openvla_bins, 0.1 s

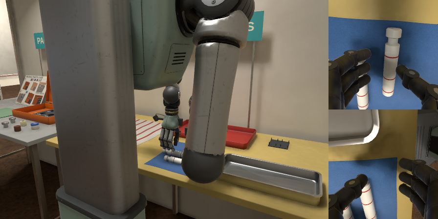R 134 202 916, 3 97 24, -54 22 -81, 48, tips 0 -33 145, 23 32 147, 0 32 146, -23 32 146. L 36 161 1083, 2 97 25, 56 -21 80, 38, tips 0 29 145, 23 -27 146, 0 -27 146, -23 -27 146. Base. Camera 1281, -2 -97 -24

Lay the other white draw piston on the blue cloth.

128 128 128 128 128 128 97 128 128 128 128 128 128 128 128 128 128 128 128 132 127 130 128 128 128 76 128 128 128 128 128 128 128 128 128 128 128 128 128 128 128
